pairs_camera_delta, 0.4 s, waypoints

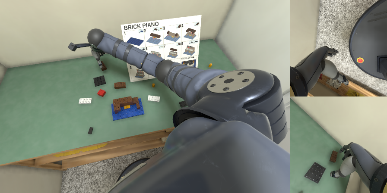R -257 -200 749, -5 55 83, -41 -77 49, 52, tips 15 1 125, 15 93 126, 6 44 74, -10 40 66, -21 39 60. L -185 745 685, 65 67 36, 69 -31 -65, 96, tips 15 12 123, 21 -106 124, 4 -106 125, -13 -107 122, -28 -104 102. Base. Head -43 58. Camera 1436, 0 -53 -85

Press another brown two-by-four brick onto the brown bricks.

R: position x=-15 y=-24 z=+62 rotation rx=+1.4 ry=-1.6 rz=-7.6 grip=-1 thumb thumb_x=+0 thumb_y=+0 thumb_z=+0 index index_x=+0 index_y=+0 index_z=+0 middle middle_x=+0 middle_y=+0 middle_z=-1 ring ring_x=+0 ring_y=+0 ring_z=+0 little little_x=+0 little_y=+0 little_z=+0 | base forward=+0 left=+0 turn_left=+0.0
